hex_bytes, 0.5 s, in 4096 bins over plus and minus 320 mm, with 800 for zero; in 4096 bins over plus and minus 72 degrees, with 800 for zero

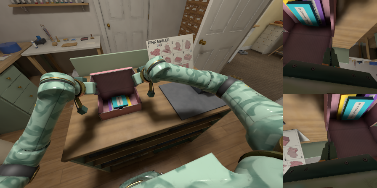R -25 330 415, -39 69 61, -84 0 -55, 2. L -249 331 344, -6 69 72, -100 -1 -7, 2. Base. Head -18 47. Camera 1349, 0 73 68, 100 0 0

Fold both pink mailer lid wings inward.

8C58697F69545A5919FF78CC7937F46A75B06E0FFF800800800800800
